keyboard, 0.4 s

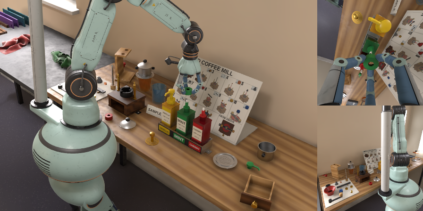R 140 782 1370, 0 100 0, 76 0 65, 29, tips 0 -20 146, 20 12 146, -21 13 146. Base. Camera 1036, 1 53 85, 100 -3 0

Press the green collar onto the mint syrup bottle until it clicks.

> f35 x15
